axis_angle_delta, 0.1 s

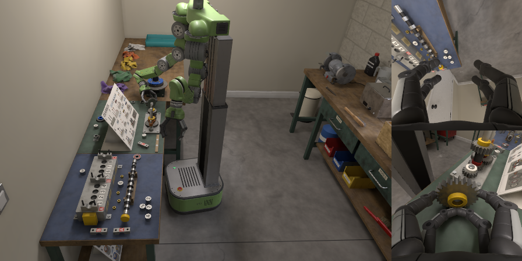R 311 -257 850, -26 82 -52, 92 37 12, 73, tips 18 -44 146, 18 45 146, -18 4 140, -18 -5 139. L 281 569 1131, 18 34 -92, -88 47 0, 64, tips 18 40 146, 18 -40 147, -18 -40 146, -18 40 147. Base. Camera 482 1741 2023, -22 -78 -58, -97 23 5

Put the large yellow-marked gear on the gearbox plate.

right position: 0.0 -0.1 0.3; rotation: 0.95 0.27 0.12 0.2; gripper: 5.8; thumb: 0.0 4.4 -1.4; index: 0.0 -6.2 -2.6; middle: 0.0 -3.0 -2.1; ring: 0.0 3.0 -2.1
left position: 0.0 0.0 0.0; rotation: -0.87 -0.20 -0.45 0.1; gripper: 6.4; thumb: 0.0 0.0 0.0; index: 0.0 0.0 0.0; middle: 0.0 0.0 0.0; ring: 0.0 0.0 0.0
base: 0.0 0.0 0.0
